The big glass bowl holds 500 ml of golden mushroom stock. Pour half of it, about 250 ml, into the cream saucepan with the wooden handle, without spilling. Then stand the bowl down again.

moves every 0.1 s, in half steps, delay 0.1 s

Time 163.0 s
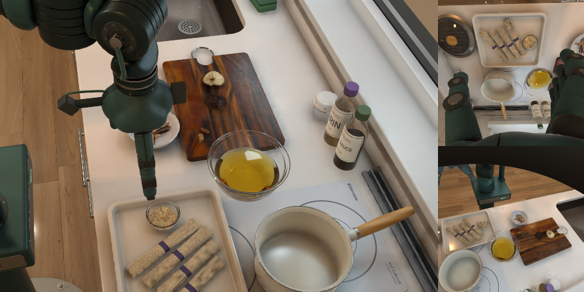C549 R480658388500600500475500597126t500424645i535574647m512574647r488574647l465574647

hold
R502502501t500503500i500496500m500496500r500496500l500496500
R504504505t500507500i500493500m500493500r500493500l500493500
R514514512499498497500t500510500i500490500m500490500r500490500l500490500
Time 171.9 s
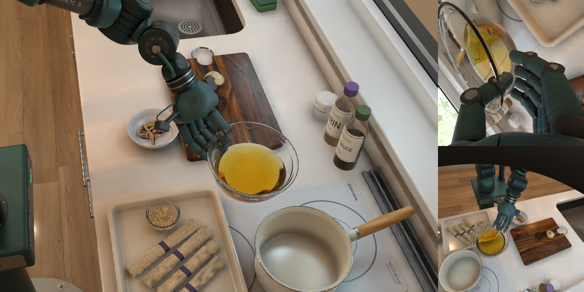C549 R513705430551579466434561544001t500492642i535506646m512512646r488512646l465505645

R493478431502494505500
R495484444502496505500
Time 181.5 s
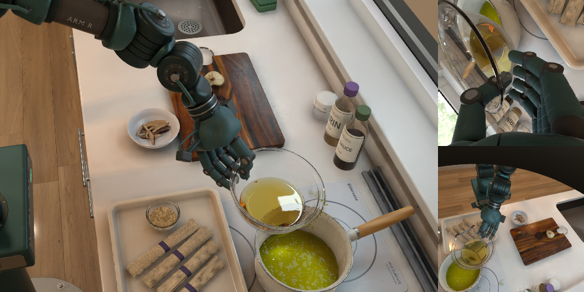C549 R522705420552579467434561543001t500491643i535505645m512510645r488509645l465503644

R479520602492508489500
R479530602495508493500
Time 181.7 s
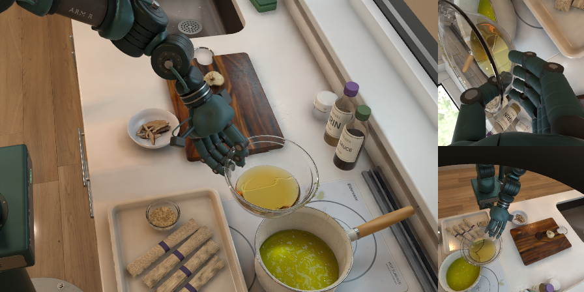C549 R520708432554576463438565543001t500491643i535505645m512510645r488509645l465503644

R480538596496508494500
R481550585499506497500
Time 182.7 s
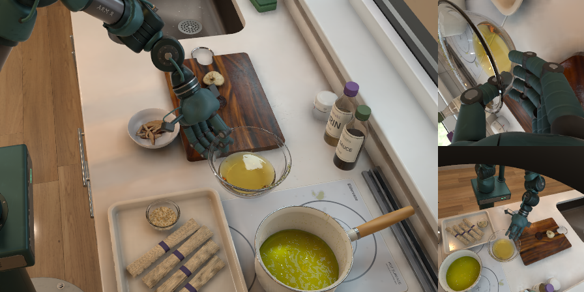C549 R515732454552575459440566546000t500491644i535505645m512510645r488509645l465503644

R500508500
R500502500
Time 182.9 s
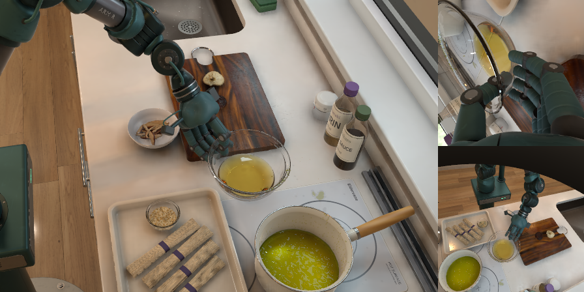C549 R515733454552575459440566546000t500491643i535505645m512510645r488509645l465503644

hold
hold
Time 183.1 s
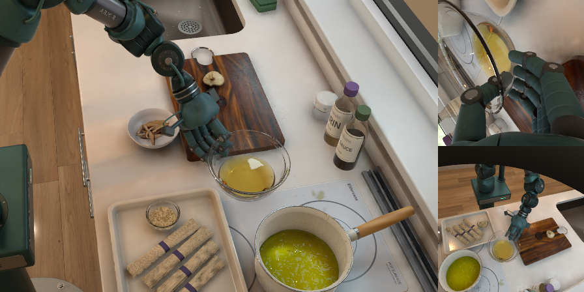C549 R515734454552575459441566546000t500491643i535505645m512510645r488509645l465502644

hold
hold
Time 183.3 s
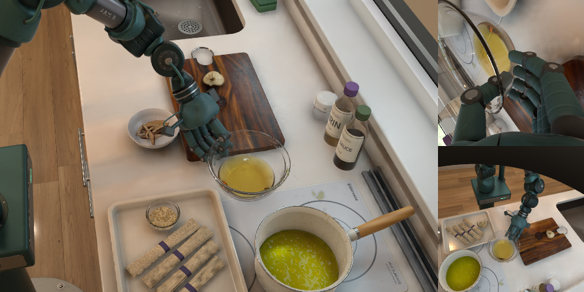C549 R515734454552575459441566546000t500491643i535505645m512510645r488509645l465502644

hold
R500502500500500500500t500510495i500495498m500493497r500494498l500497498
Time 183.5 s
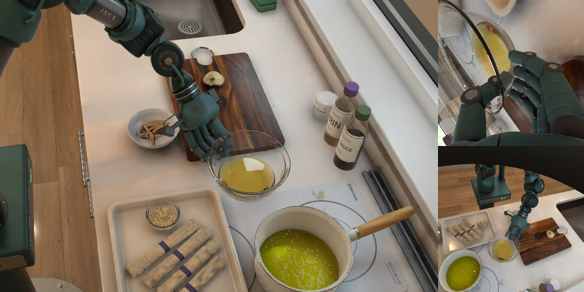C549 R515734454552575459441566546000t500491643i535505645m512510645r488509645l465502644

Rt500501500i500499500m500499500r500499500l500499500
Rt500499500i500501500m500501500r500501500l500501500
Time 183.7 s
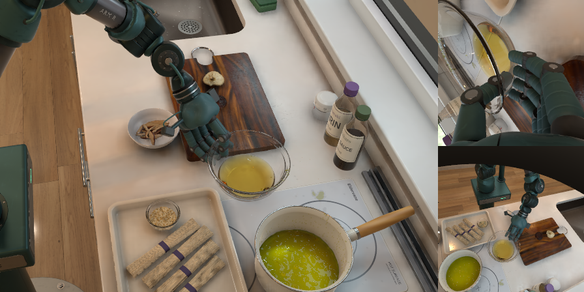C549 R515734454552575460440566546000t500491643i535504645m512510645r488509645l465502644

Rt500499500
Rt500500499i500502500m500501500r500501500l500502500
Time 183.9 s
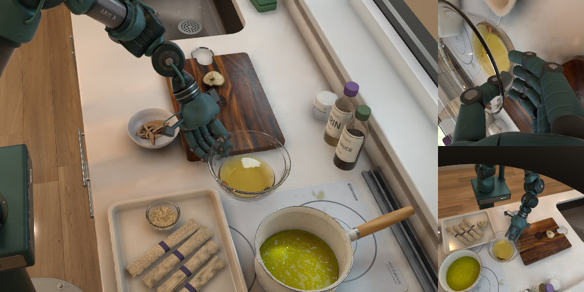C549 R515734454552575459440566546003t500489644i535505645m512511646r488510645l465502644

Rt500500499i500502500m500501500r500502500l500502500
Rt500497499i500505500m500505500r500505500l500505500
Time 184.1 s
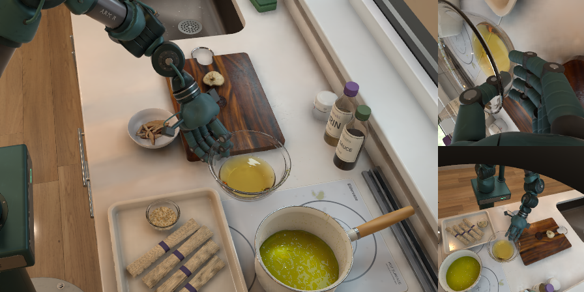C549 R515734454552575459440566546004t500488644i535506645m512511646r488510645l465503644

Rt500491500i500511501m500509501r500509501l500512502
Rt500485500i500514501m500512501r500513501l500516502
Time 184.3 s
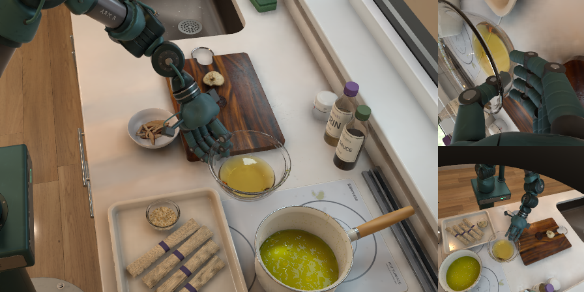C549 R515734454552575459440566546008t500487644i535508645m512513646r488513645l465505644

Rt500484500i500516501m500514501r500514501l500518502
Rt500485500i500515500m500514500r500514500l500516501
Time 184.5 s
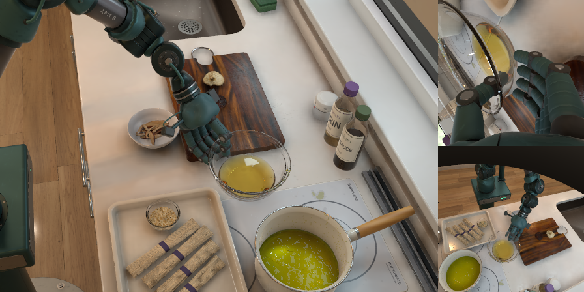C549 R515734454552575459441566546026t500478644i535519646m512522647r488522646l465518646

Rt500487500i500514500m500514500r500513500l500515500
Rt500487500i500513500m500513500r500513500l500514500
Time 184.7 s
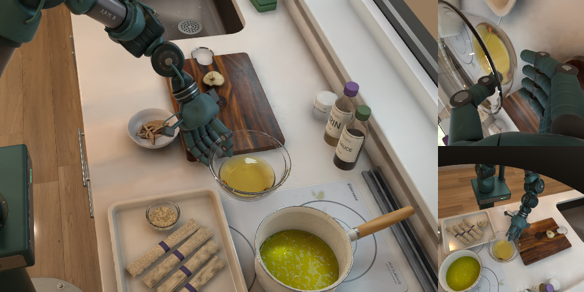C549 R515734454552575459441566546037t500473644i535525646m512528647r488528646l465525646

Rt500487500i500513500m500513500r500513500l500513500
Rt500487500i500512500m500512500r500513500l500512500
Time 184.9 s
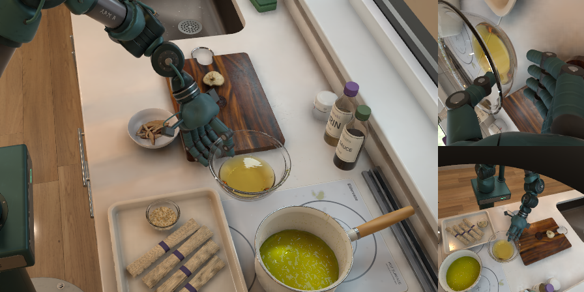C549 R515734454552575459441566546053t500465644i535534646m512538647r488536646l465534646

Rm500507500
Rt500493500m500503500r500511500l500507500
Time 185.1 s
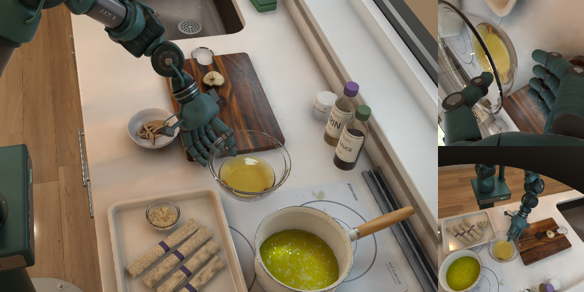C549 R515733454552575459441566546061t500460644i535539646m512542647r488538646l465537646

Rr500512500l500507500
Rm500502500r500512500l500507500
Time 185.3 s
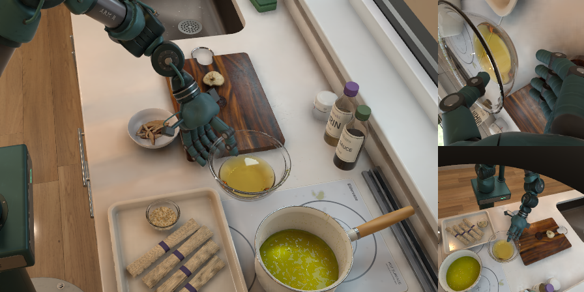C549 R515733454552575459441566546066t500457644i535542646m512543647r488539646l465539646

Rm500501500r500513500l500508500
Rr500514500
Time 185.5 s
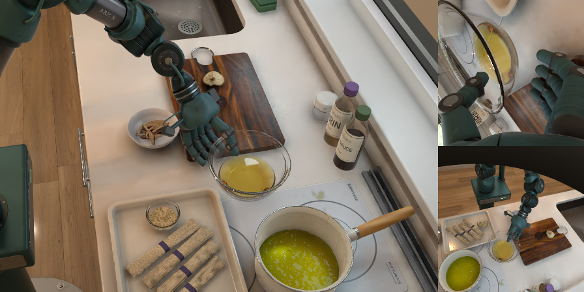C549 R515733454552575459441566546068t500456644i535542646m512544647r488540646l465540646

Rr500515501l500508501
Rm500499500l500508501
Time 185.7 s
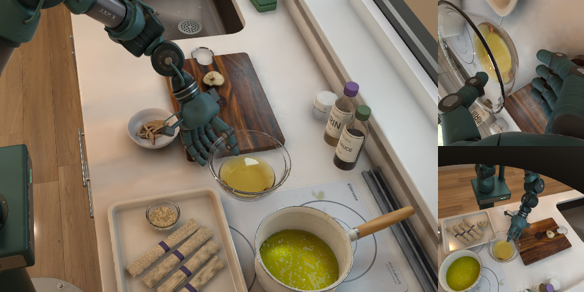C549 R515733453552575459441566546069t500456644i535542646m512544647r488541646l465541646

Rr500516500l500508501
Rr500516500
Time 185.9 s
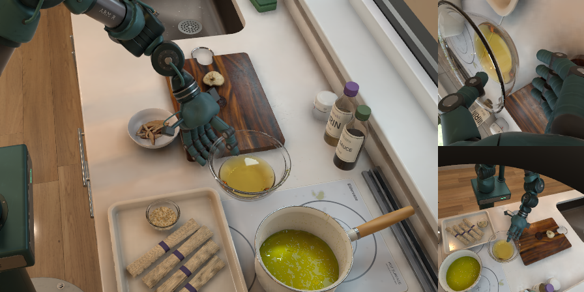C549 R515733453552575459441566546069t500456644i535542646m512544647r488542647l465542647

Rr500517499l500508500
R496504503r500518499
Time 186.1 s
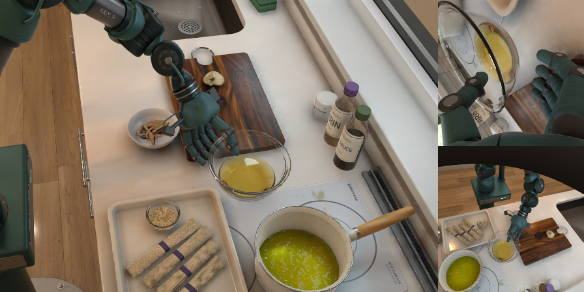C549 R516733453552575459441566546069t500456644i535542646m512544647r488542647l465542647

R494498504
R490486506r500518499
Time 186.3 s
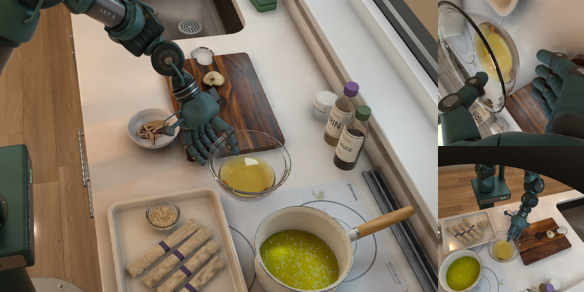C549 R515732454552575460441566546070t500456644i535542646m512544647r488544647l465544647

R487472507
R486456511l500498500
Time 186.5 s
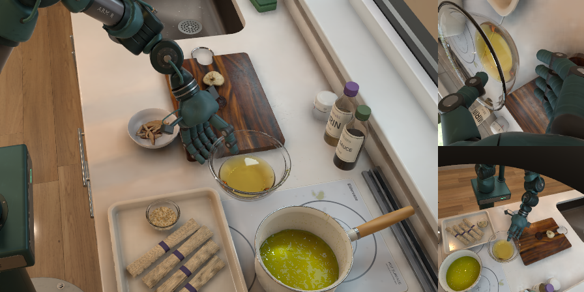C549 R514731454552575459441566546075t500456644i535542646m512544647r488553647l465549647

R484440514r500495500l500495500
R480428517r500487501l500494500
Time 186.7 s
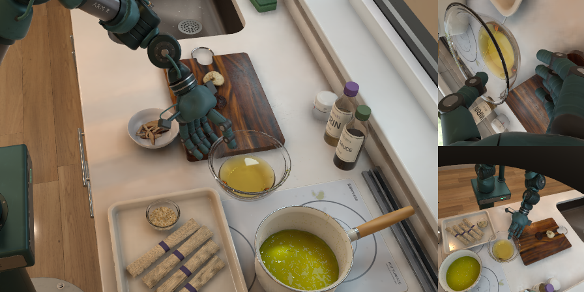C549 R512724456552575459441566546077t500456644i535542646m512544647r488559646l465547647

R478420516r500485501
R478420516r500489500
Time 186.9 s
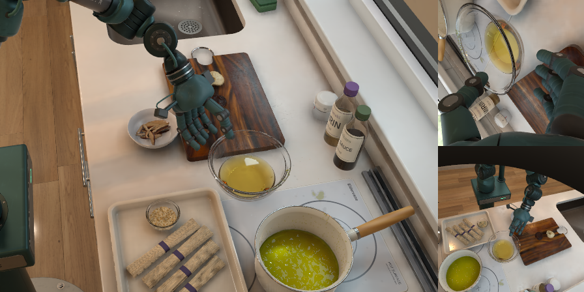C549 R510716457552575459441566546072t500456644i535542646m512544647r488549647l465544647

R481426515
R485438512
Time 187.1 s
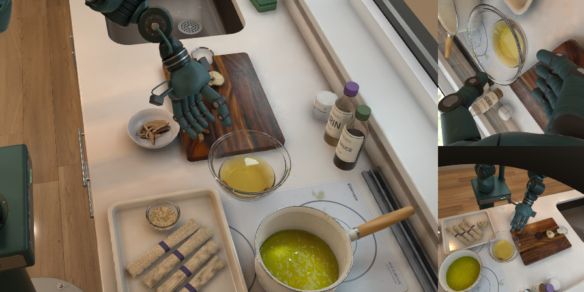C549 R508708459552575459440566546070t500455644i535542646m512544647r488544646l465543647

R489456508
R493474505
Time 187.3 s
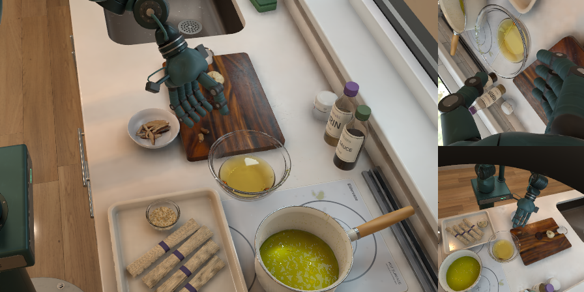C549 R507704460552575459440566546070t500455644i535542646m512544647r488544646l465543647

R496488503
hold
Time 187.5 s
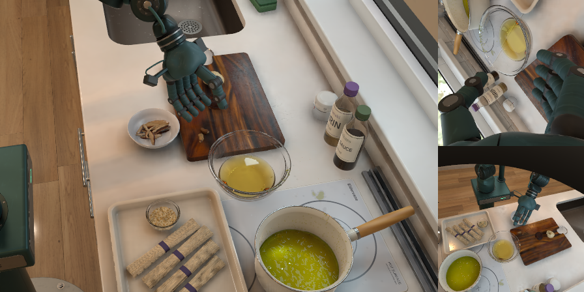C549 R506702460552575459441566546070t500455644i535542646m512544647r488543646l465543647

hold
hold
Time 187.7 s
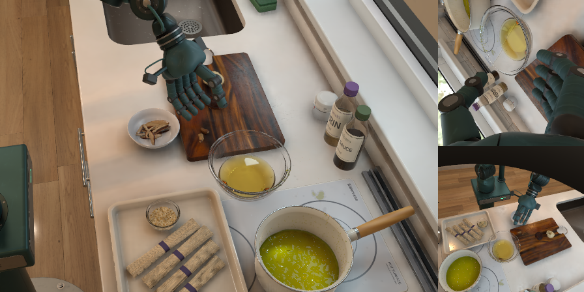C549 R506702460552575459441566546070t500455644i535542646m512544647r488543646l465543647

hold
hold
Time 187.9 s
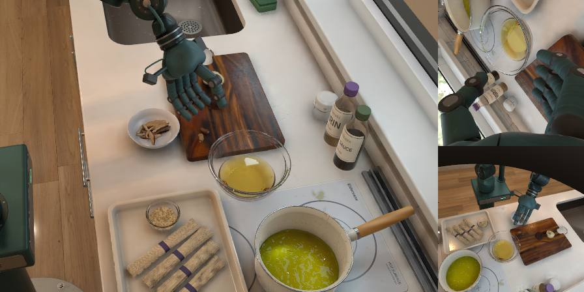C549 R506702460552575459441566546070t500455644i535542646m512544647r488543646l465543647

hold
hold
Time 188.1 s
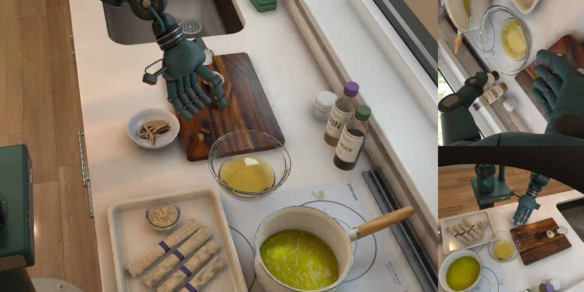C549 R506702460552575459441566546070t500455644i535542646m512544647r488543646l465543647

hold
hold
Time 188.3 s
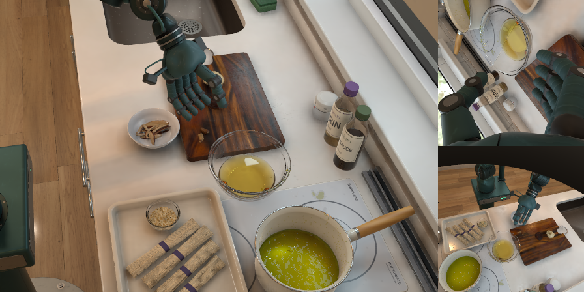C549 R506702460552575459441566546070t500455644i535542646m512544647r488543646l465543647

hold
hold
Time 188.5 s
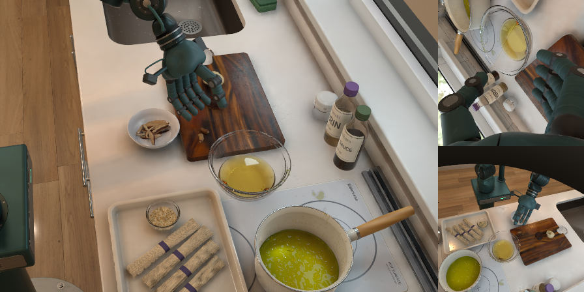C549 R506702460552575459441566546070t500455644i535542646m512544647r488543646l465543647

hold
hold
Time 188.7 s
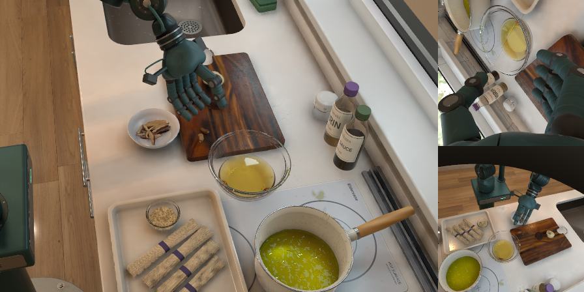C549 R506702460552575459441566546070t500455644i535542646m512544647r488543646l465543647

hold
hold
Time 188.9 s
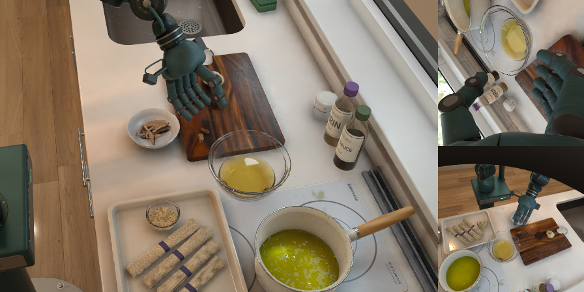C549 R506702460552575459441566546070t500455644i535542646m512544647r488543646l465543647

hold
hold
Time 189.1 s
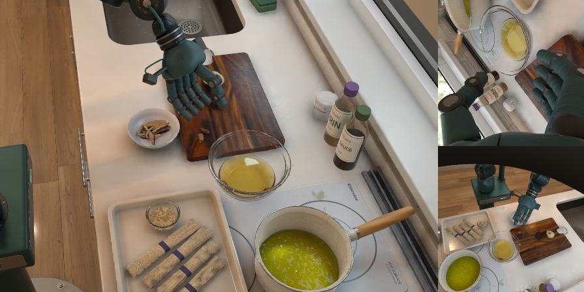C549 R506702460552575459441566546070t500455644i535542646m512544647r488543646l465543647

hold
hold
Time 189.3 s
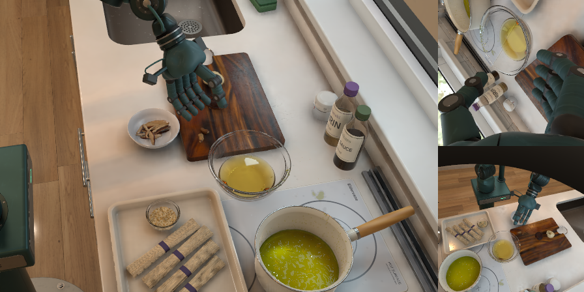C549 R506702460552575459441566546070t500455644i535542646m512544647r488543646l465543647

hold
hold
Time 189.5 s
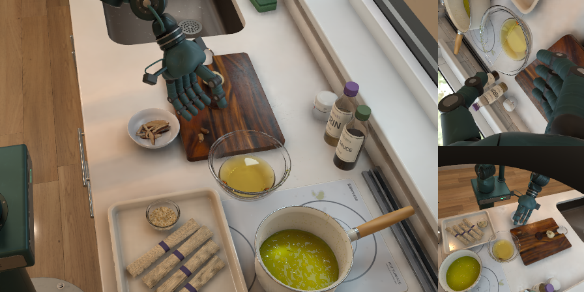C549 R506702460552575459441566546070t500455644i535542646m512544647r488543646l465543647

hold
hold
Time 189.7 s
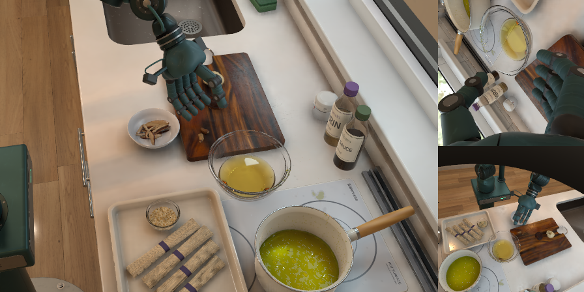C549 R506702460552575459441566546070t500455644i535542646m512544647r488543646l465543647

hold
hold
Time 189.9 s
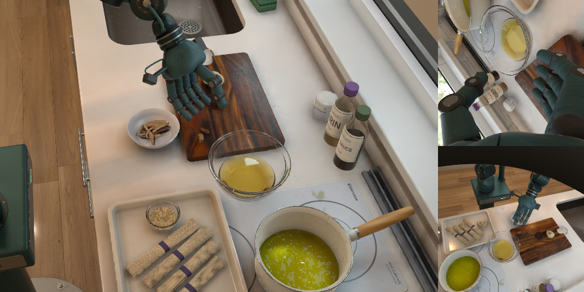C549 R506702460552575459441566546070t500455644i535542646m512544647r488543646l465543647

hold
hold
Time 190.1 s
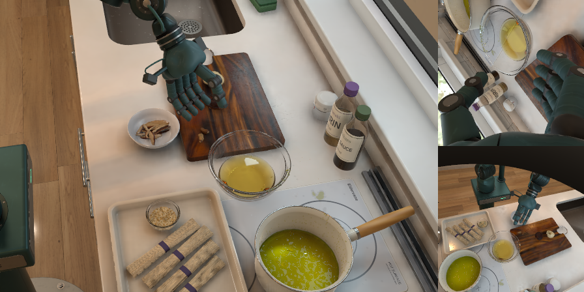C549 R506702460552575459441566546070t500455644i535542646m512544647r488543646l465543647

hold
hold
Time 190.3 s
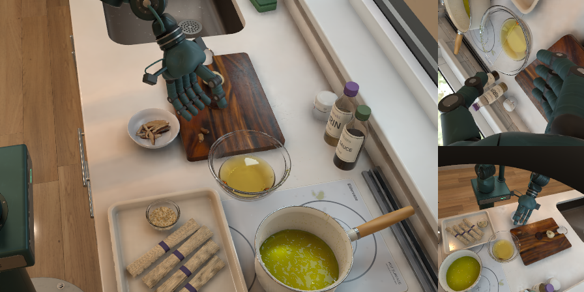C549 R506702460552575459441566546070t500455644i535542646m512544647r488543646l465543647

hold
hold
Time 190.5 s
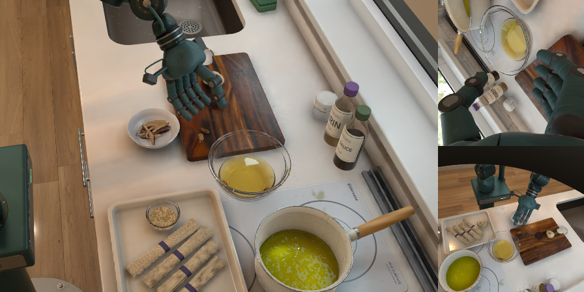C549 R506702460552575459441566546070t500455644i535542646m512544647r488543646l465543647

hold
hold
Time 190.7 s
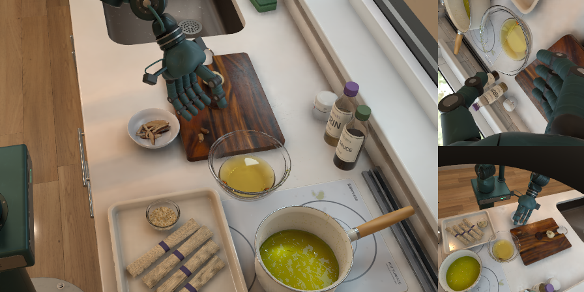C549 R506702460552575459441566546070t500455644i535542646m512544647r488543646l465543647

hold
hold
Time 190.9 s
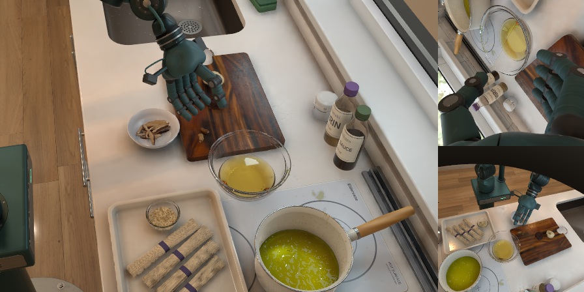C549 R506702460552575459441566546070t500455644i535542646m512544647r488543646l465543647

hold
hold
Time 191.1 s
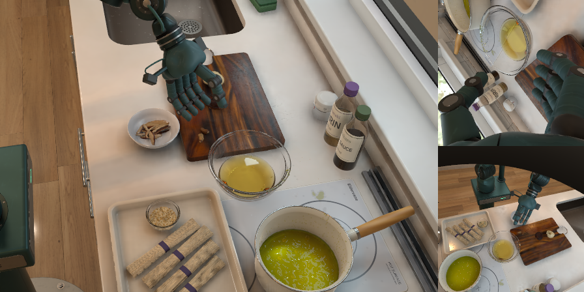C549 R506702460552575459441566546070t500455644i535542646m512544647r488543646l465543647

hold
hold
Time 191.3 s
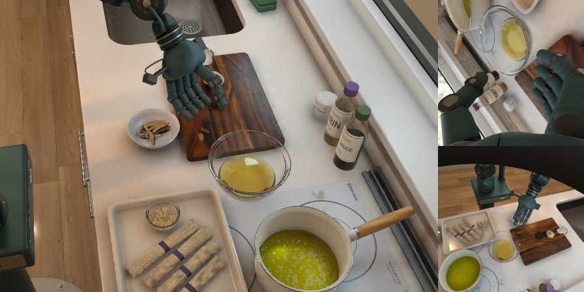C549 R506702460552575459441566546070t500455644i535542646m512544647r488543646l465543647

done
